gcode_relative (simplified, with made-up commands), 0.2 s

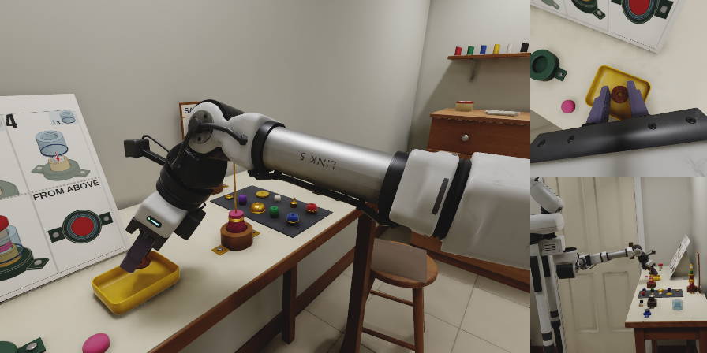R 809 388 49, 55 22 -81, 37 -93 0, 27. Camera 479 622 291, 44 -84 -32, -89 -46 0

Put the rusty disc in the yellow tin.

G91 G1 X0.2 Y0.7 Z-8.2 A0.0 B0.0 C0.0 S21.2
